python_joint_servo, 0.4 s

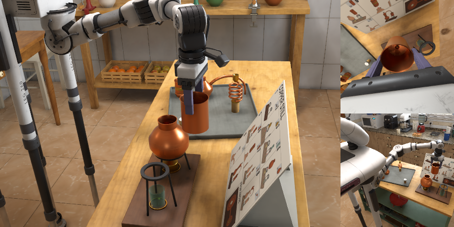R joints -8 108 92 64 73 96 -56, 809 -266 1095, 0 1 -100, -1 -100 -1, 75. Torso joints 679. Base. Camera 1115 -1192 1592, -33 81 -48, 94 34 -6
arm.servo_j([-0.138, 1.885, 1.606, 1.116, 1.276, 1.681, -0.981])
arm.gripper.move(0.075)
torso.move(0.679)
base.move(0.000, 0.000, 0.000)

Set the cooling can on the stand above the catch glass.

arm.servo_j([0.050, 1.885, 1.624, 1.071, 1.272, 1.677, -1.121])
arm.gripper.move(0.067)
